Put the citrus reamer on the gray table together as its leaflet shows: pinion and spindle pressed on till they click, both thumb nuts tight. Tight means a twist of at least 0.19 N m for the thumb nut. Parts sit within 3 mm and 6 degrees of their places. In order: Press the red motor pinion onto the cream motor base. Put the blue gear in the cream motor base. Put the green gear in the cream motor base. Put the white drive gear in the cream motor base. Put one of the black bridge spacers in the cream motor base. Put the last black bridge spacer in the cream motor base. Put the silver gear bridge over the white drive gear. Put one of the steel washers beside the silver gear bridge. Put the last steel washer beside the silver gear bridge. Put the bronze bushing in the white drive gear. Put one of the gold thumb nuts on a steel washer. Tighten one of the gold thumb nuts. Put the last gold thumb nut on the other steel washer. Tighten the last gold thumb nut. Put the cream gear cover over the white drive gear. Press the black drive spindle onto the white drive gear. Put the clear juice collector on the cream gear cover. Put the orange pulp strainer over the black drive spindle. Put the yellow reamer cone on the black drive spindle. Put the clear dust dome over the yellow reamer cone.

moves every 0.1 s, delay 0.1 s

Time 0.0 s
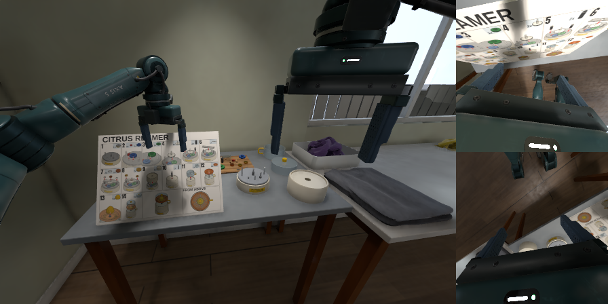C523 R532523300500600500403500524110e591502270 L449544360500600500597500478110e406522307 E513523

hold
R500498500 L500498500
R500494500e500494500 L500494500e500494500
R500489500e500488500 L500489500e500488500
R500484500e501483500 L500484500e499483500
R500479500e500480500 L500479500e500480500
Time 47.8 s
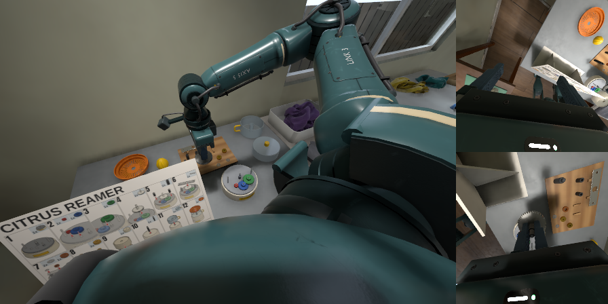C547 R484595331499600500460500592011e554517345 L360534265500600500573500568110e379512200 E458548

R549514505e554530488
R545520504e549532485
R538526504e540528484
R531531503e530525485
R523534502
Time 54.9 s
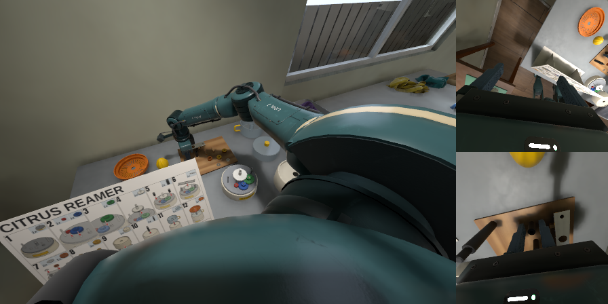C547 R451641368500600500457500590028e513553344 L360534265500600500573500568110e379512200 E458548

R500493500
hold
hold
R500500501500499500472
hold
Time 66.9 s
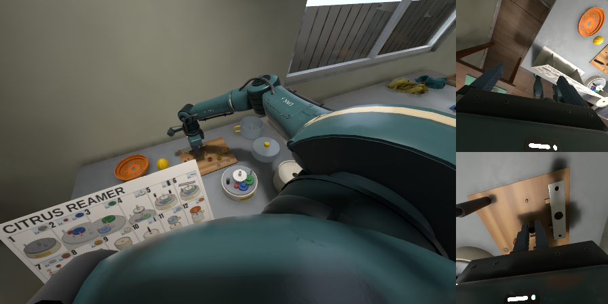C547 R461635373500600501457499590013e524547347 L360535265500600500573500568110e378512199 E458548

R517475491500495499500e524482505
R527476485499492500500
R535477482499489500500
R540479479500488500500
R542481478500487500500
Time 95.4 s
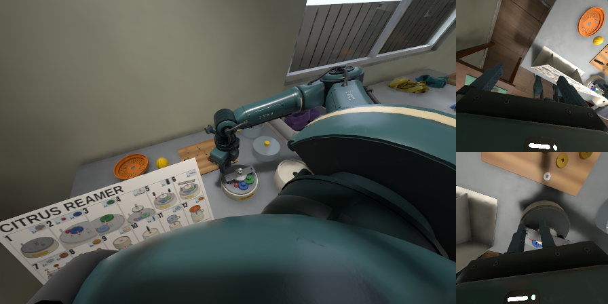C547 R495621340500600500561500579028e566543343 L360534265500600500573500568110e379511200 E458548

R486524537500518500500
R487527536500517500500
R488527531500515500500e480509505
R491526523500511500500e481508504
R495523513500506500500
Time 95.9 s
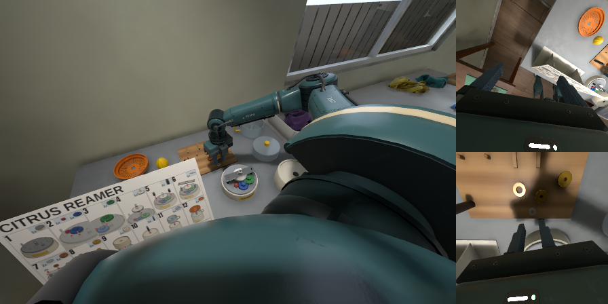C547 R489635357500600500581500559028e556548346 L360534265500600500573500568110e379511200 E458548

R499519504
R500510500
R500504500501500500500
hold
hold
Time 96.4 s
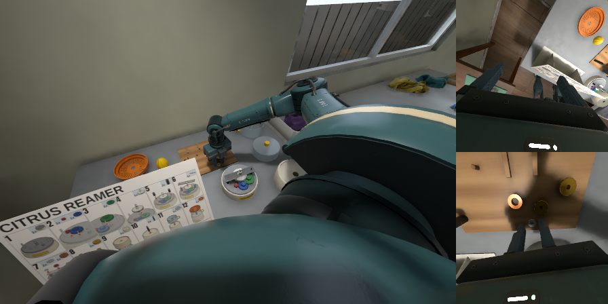C547 R488640358500600500582500558028e553551346 L360534265500600500573500568110e379512200 E458548

hold
R500501501
R500503502
R499504501
R499505500
R500505500
R500505500
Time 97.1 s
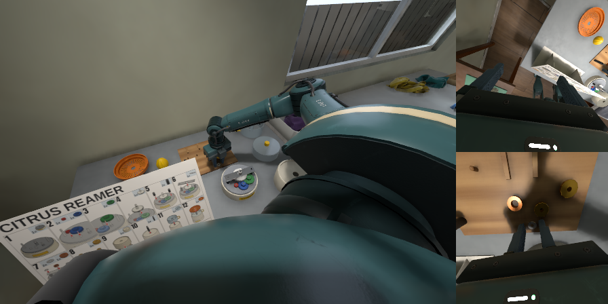C547 R488642359500600500582500558028e553551346 L360534265500600500573500568110e379512200 E458548

R500503500
R500500500
hold
hold
hold
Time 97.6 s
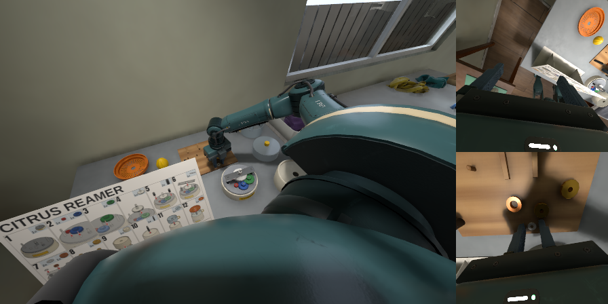C547 R488643359500600500582500558028e552552346 L360534265500600500573500568110e379512200 E458548

hold
hold
R500500500500500500497
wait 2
R500500500500500501497
hold
R500500500500500500497
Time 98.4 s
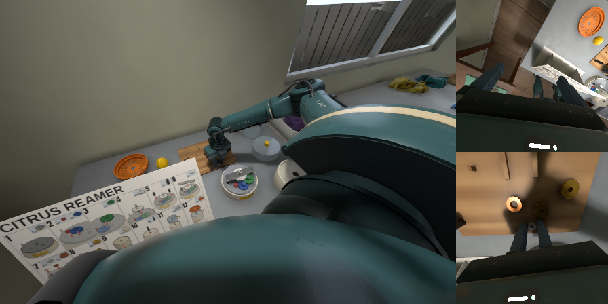C547 R488643359500600500582500558022e553552346 L360534265500600500573500568110e379512200 E458548

hold
R500500500500500500497
hold
hold
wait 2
R500491500500500500491
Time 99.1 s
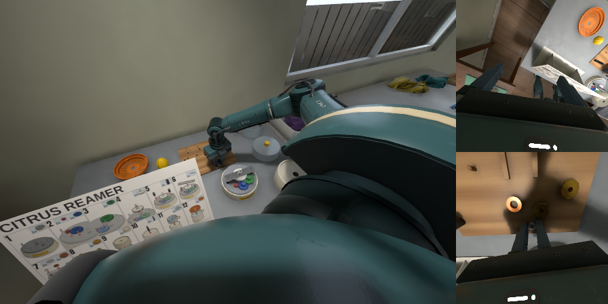C547 R488643359500600500582500558017e553552346 L360534265500600500573500568110e379512200 E458548

R501482500500500500491
R504477498500500500492
R509476495
R519474489
R528472484500501500500
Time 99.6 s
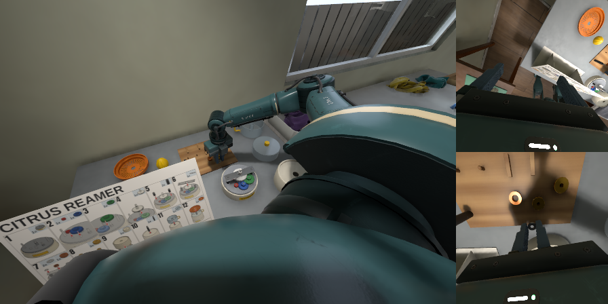C547 R491632357499600500582500558017e561546345 L360534265500600500573500568110e379512200 E458548

R536473480
R540475478499501499500
R542479477499501499500
R541483477
R536490479500501499500
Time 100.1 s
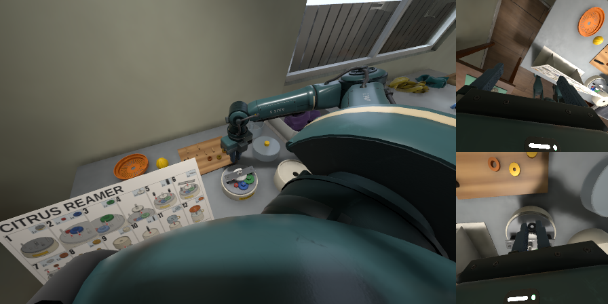C547 R511619346499600500583500556017e584540334 L360534265500600500573500568110e379512200 E458548

R530496482
R520503488
R510508494
R504507498
hold
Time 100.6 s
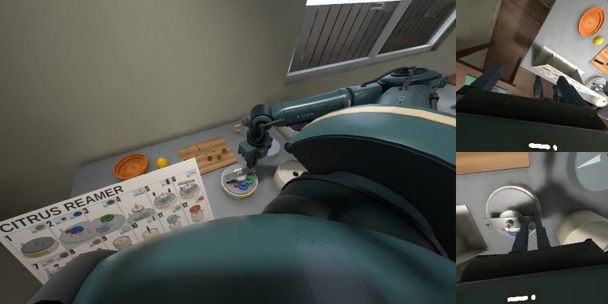C547 R522619339500600500583500555017e592538327 L360534265500600500573500568110e379512200 E458548

hold
hold
R500501500
R499503500500501501500
R499505500
R500506500
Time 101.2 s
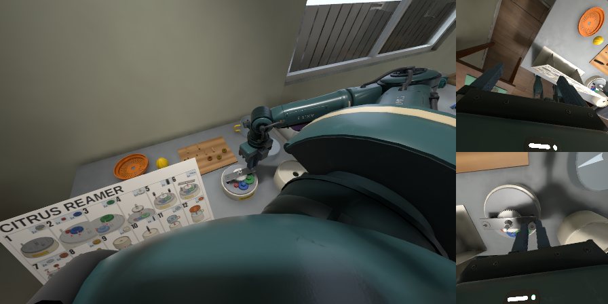C547 R522620339499600500584500555017e591538327 L360534265500600500573500568110e379512200 E458548

R500506500
R500506501
R500506500
R500506500
R500504500
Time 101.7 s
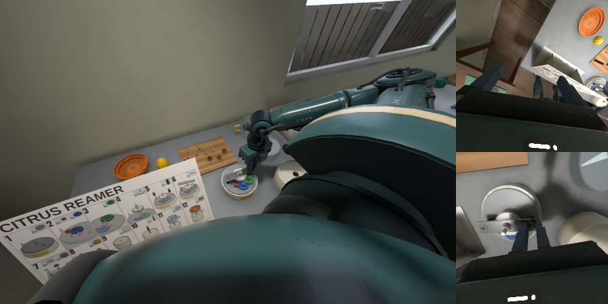C547 R522623339499600500584500555017e591539328 L360534265500600500573500568110e379512200 E458548

R500502500
hold
hold
R500500500
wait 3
R500500500500500500515
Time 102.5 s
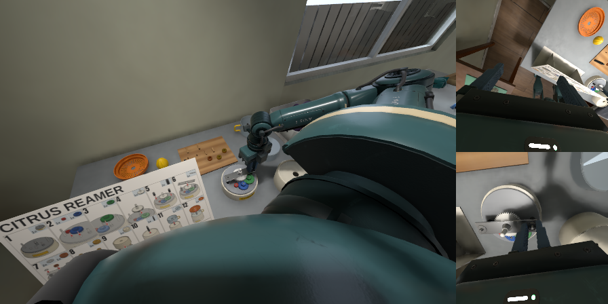C547 R522624339499600500584500555017e591539328 L360534265500600500573500568110e379512200 E458548

R500500500500500500506
hold
hold
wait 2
R500493500
R500485500
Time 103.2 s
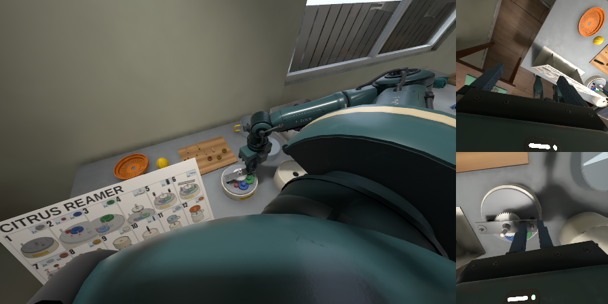C547 R522623339499600500584500555023e591538327 L360534265500600500573500568110e379512200 E458548

R499480501
R497480502500499500515
R490485506500497500500
R481492511500495500500
R471500517500493500500
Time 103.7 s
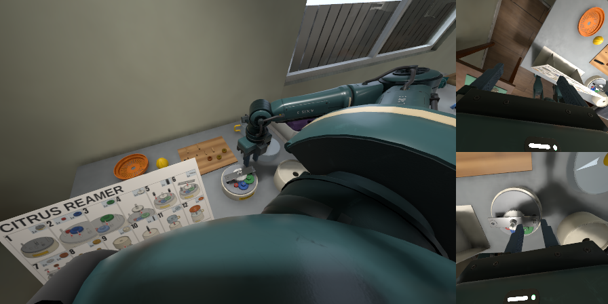C547 R518614341499600500582500558038e589538329 L360534265500600500573500568110e379512200 E458548

R464505522500491500500
R460510524500490500500
R459514525500490500500
R460517524500491500500e458509521
R460519524500491500500e457508518
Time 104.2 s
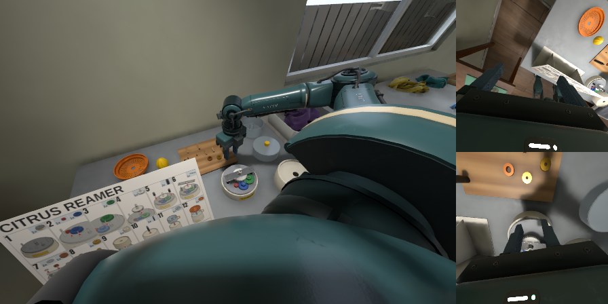C547 R498620354500600499570500571038e568544342 L360534265500600500573500568110e379512200 E458548

R461522524501491501500
R463524522501491501500
R468525519500492500500
R473525516500493500500
R483522510
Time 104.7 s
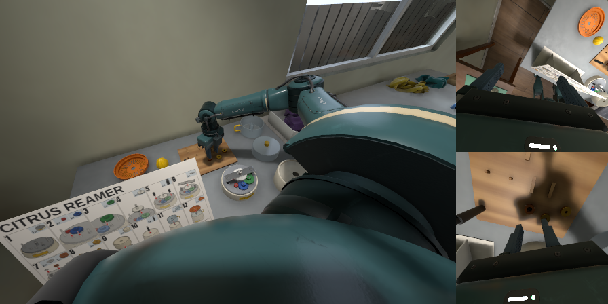C547 R479633365500600499558501581038e547551347 L360534265500600500573500568110e379512200 E458548

R492518505501498501500
R498510502
R500503501
hold
hold
R501506500
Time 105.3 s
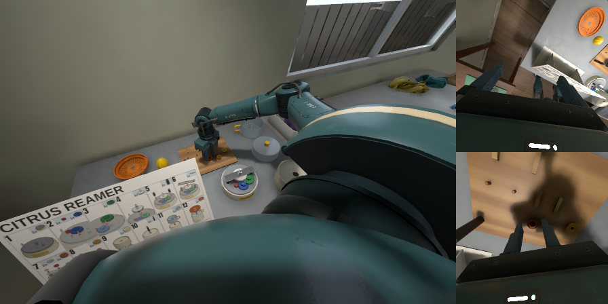C547 R477638367499600500557500582038e543553347 L360534265500600500573500568110e379512200 E458548

R501511500500500499500
R501511500
R500505500
R500502500
hold
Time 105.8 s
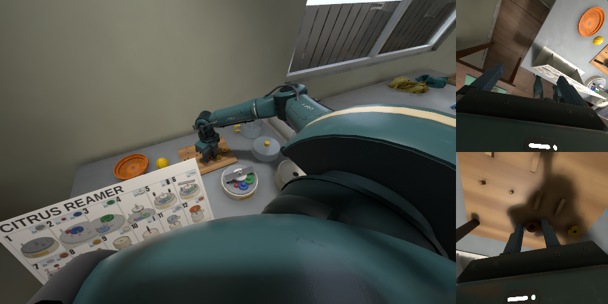C547 R477641367500600500557500582038e542555347 L360534265500600500573500568110e379512200 E458548

R500500500500500500462
hold
hold
hold
hold
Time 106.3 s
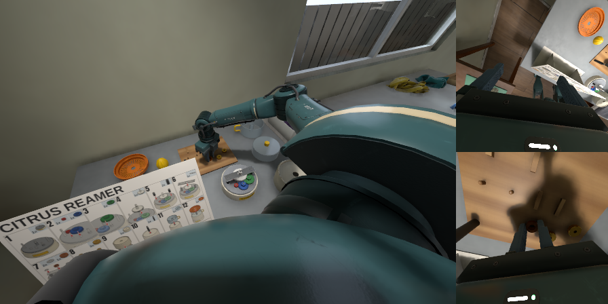C547 R477641367500600500557500582023e542555347 L360534265500600500573500568110e379512200 E458548

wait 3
R500492500
R501484499
R504479496
R509477492
R516474484500501500500
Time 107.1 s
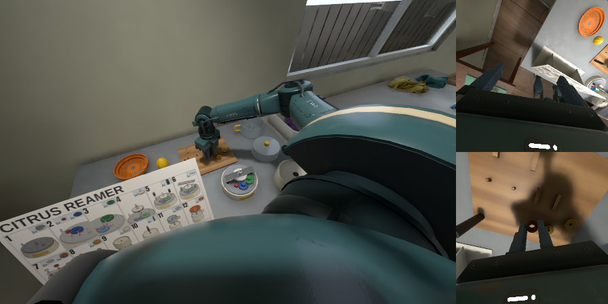C547 R479633365500600500557500582023e547551347 L360534265500600500573500568110e379512200 E458548

R523472478
R528473473
R530474470500501499500
R531476469e535485490
R532477469
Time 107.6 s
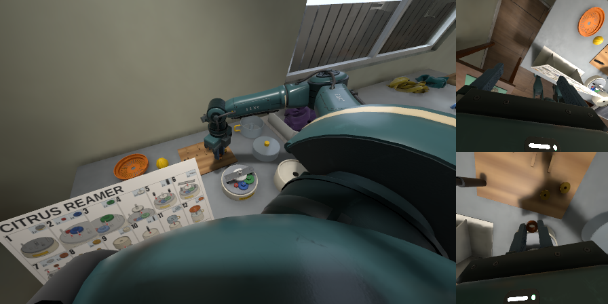C547 R493619350500600501558499581023e565544344 L360534265500600500573500568110e379512200 E458548

R533480468499501499500
R532483468
R528489473499501500500
R522495478
R514503485
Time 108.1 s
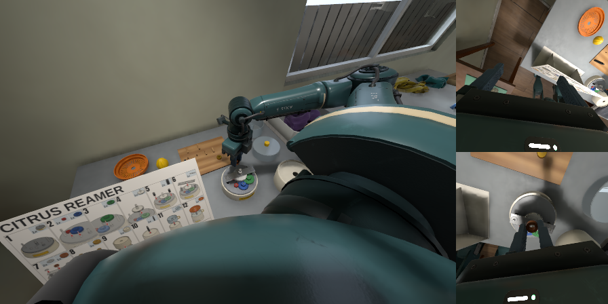C547 R508611335500600500560500580023e582540335 L360534265500600500573500568110e379512200 E458548

R508507492
R503506497
hold
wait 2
R500501501
R500502502
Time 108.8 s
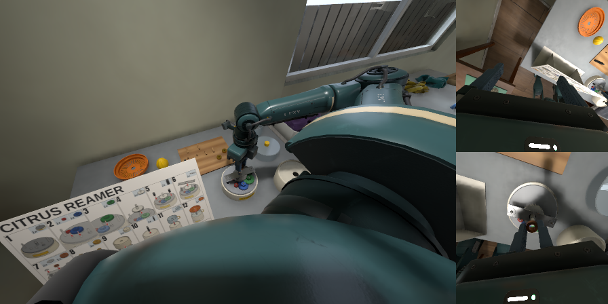C547 R510613333500600500559500580023e583540334 L360534265500600500573500568110e379512200 E458548

R500504502
R500505501
R500505500
R500504500
R500504500
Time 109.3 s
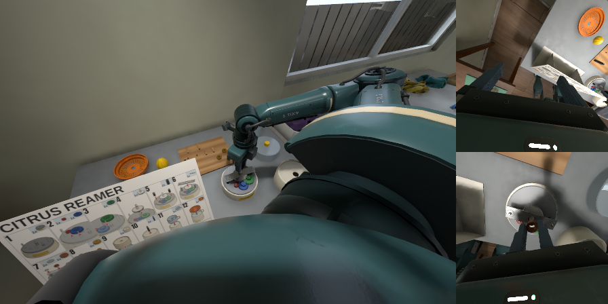C547 R511615334500600500559500580023e583540334 L360534265500600500573500568110e379512200 E458548

R500505500
R500505500
R500505500
R500505500
R500505500
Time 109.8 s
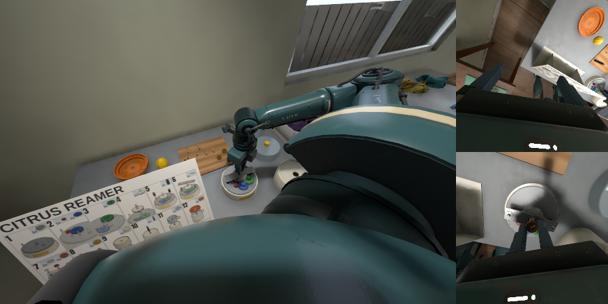C547 R511618334500600500559500580023e582541335 L360534265500600500573500568110e379512200 E458548

R500504501
R500502502
R499500501
R499500499501501499500
R500501498
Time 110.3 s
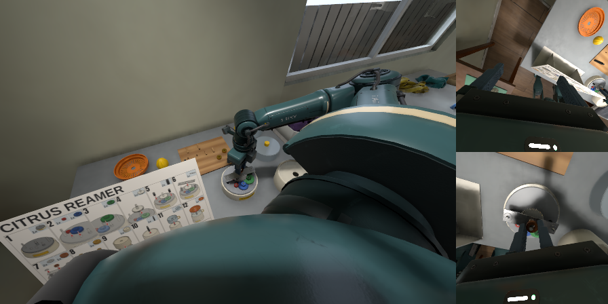C547 R510619334500600500560500580023e581542335 L360534265500600500573500568110e379512200 E458548

R502501499500500500500
hold
R499502501
hold
R500502500
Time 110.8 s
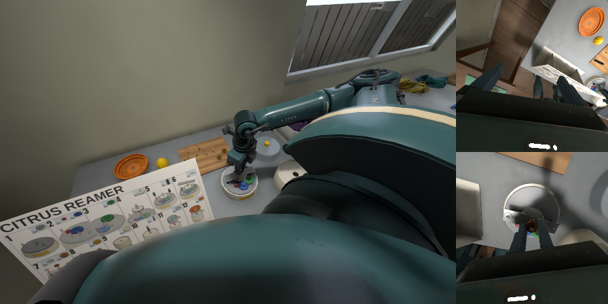C547 R510619334500600501560499580023e581542335 L360534265500600500573500568110e379512200 E458548

R501503499
R501505499
R501507500
R500500500500500500500
hold
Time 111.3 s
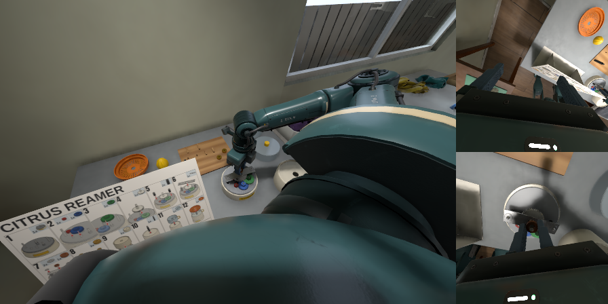C547 R510620334500600501560499580023e582542335 L360534265500600500573500568110e379512200 E458548

hold
hold
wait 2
R501500500
R501501499
hold
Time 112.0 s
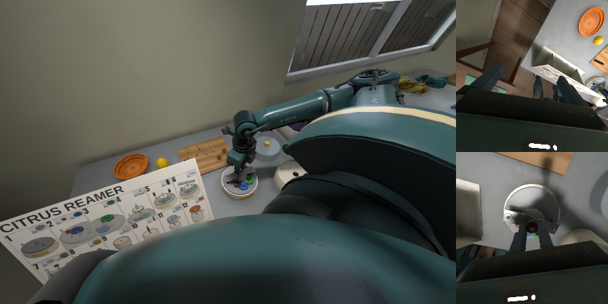C547 R510619334500600501560499580023e582542335 L360534265500600500573500568110e379512200 E458548

hold
R501500502
R500500501
R498501499
R499501499
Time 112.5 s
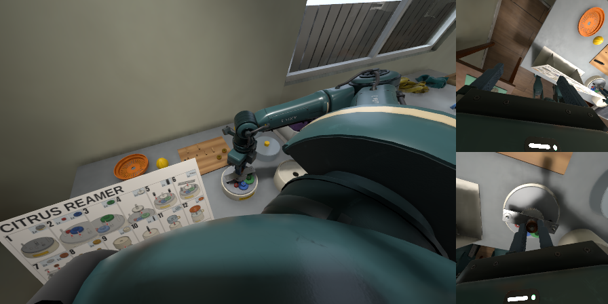C547 R511620334500600501560499580023e581542335 L360534265500600500573500568110e379512200 E458548

R502500500
R501500501
R499500501
hold
R500500500
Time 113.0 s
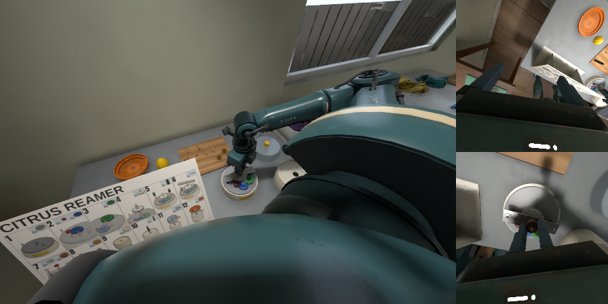C547 R510620334500600501560499580023e581542335 L360534265500600500573500568110e379512200 E458548

hold
hold
R500501499
R500502500
R500503500
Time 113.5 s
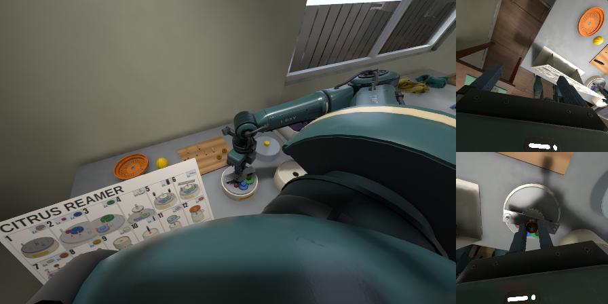C547 R510620334500600501560499580023e581542335 L360534265500600500573500568110e379512200 E458548

R500504500
R500505500
R500505500
R500505500
R500505500
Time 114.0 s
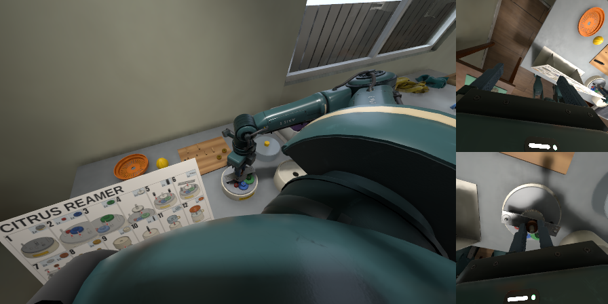C547 R511623334500600501560499580023e581542335 L360534265500600500573500568110e379512200 E458548

R500505500
R500505500499500500500
hold
hold
R500500500
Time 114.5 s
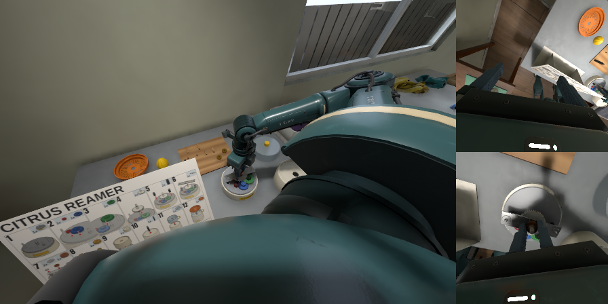C547 R510623334500600501560499580023e581543336 L360534265500600500573500568110e379512200 E458548

hold
hold
hold
R500500501500500500514
R500500501500500500507
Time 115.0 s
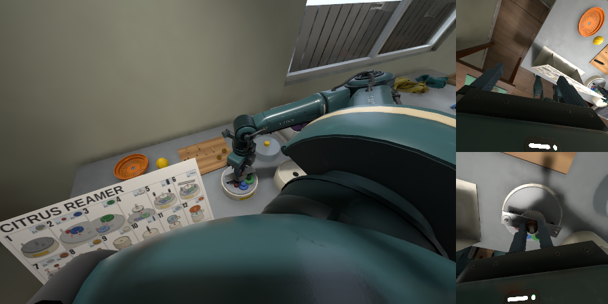C547 R510623334500600500560500580025e581543336 L360534265500600500573500568110e379512200 E458548

hold
hold
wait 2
R500493499
R501486499
R501480500
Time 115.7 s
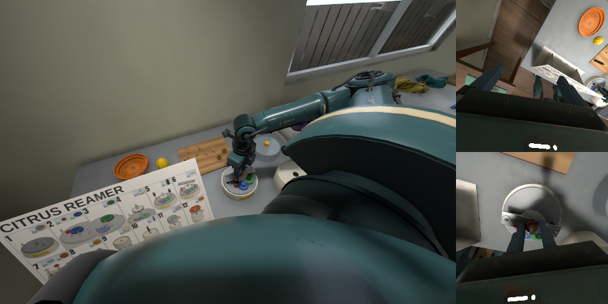C547 R510621334500600500560500580030e582542335 L360534265500600500573500568110e379512200 E458548

R500478502500499500506
R495485507500496500500
R492495512500493499500
R488503518500488500500
R484509524500485500500
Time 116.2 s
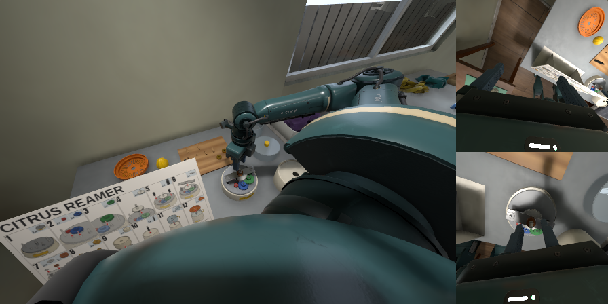C547 R508614338501600500554499584036e580541336 L360534265500600500573500568110e379512200 E458548

R482513527500483500500
R481515528500483500500
R481518529500482501500
R481520529500482501500
R481522529501482500500e475507510
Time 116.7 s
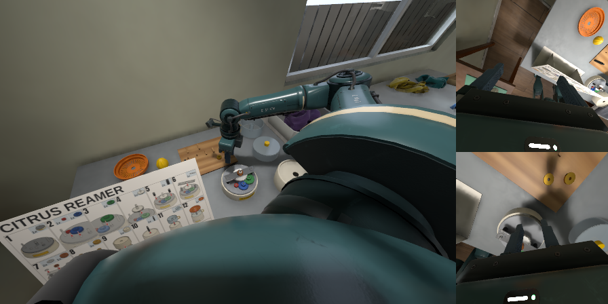C547 R499622353500600499524500597036e568546342 L360534265500600500573500568110e379512200 E458548

R481522529501483500500e471507510
R482523528501484501500
R485525524500485501500
R490522516500489500500
R493517509501494500500
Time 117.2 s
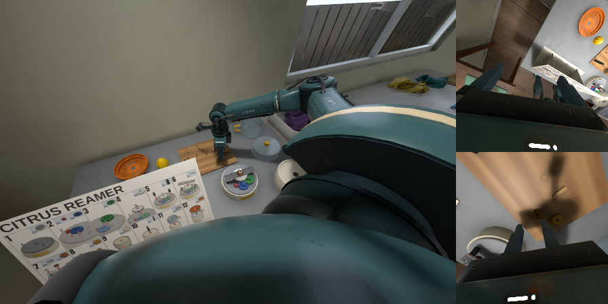C547 R490635367500600499494501600036e554551346 L360534265500600500573500568110e379512200 E458548

R497510504
hold
hold
hold
R500505499
